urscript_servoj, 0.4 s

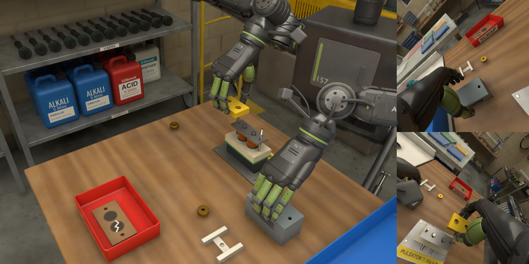R joints 127 37 -98 119 -94 91 -85, 430 -119 976, 1 2 -100, 97 -26 1, 37, tips 15 19 124, 24 71 126, 7 72 125, -11 42 56, -22 42 51. L joints 106 32 -98 103 71 -69 63, 528 65 877, -1 0 -100, -97 23 1, 78, tips 15 0 124, 21 -93 126, 4 -94 125, -12 -94 121, -28 -95 107. Torso joints 248. Base. Camera 1013 278 1416, -61 -52 -60, -65 76 0
servoj([2.2242, 0.6467, -1.7174, 2.0788, -1.6485, 1.5857, -1.4884]) # right
rq_move(156) # right
set_thumb([0.015, 0.019, 0.124]) # right
set_index([0.024, 0.071, 0.126]) # right
set_middle([0.007, 0.072, 0.125]) # right
set_ring([-0.011, 0.042, 0.056]) # right
set_little([-0.022, 0.042, 0.051]) # right
servoj([1.8508, 0.5592, -1.7152, 1.7945, 1.2411, -1.1964, 1.1019]) # left
rq_move(47) # left
set_thumb([0.015, 0.000, 0.124]) # left
set_index([0.021, -0.093, 0.126]) # left
set_middle([0.004, -0.094, 0.125]) # left
set_ring([-0.012, -0.094, 0.121]) # left
set_little([-0.028, -0.095, 0.107]) # left
set_torso([0.248])
set_base([0.000, 0.000, 0.0000])

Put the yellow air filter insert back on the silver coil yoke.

servoj([2.2031, 0.5606, -1.7080, 2.1754, -1.6448, 1.5977, -1.3053]) # right
rq_move(195) # right
set_thumb([0.016, 0.034, 0.122]) # right
set_index([0.023, 0.064, 0.124]) # right
set_middle([0.006, 0.065, 0.123]) # right
set_ring([-0.010, 0.042, 0.056]) # right
set_little([-0.021, 0.041, 0.052]) # right
rq_move(46) # left
set_thumb([0.015, 0.001, 0.124]) # left
set_index([0.021, -0.093, 0.125]) # left
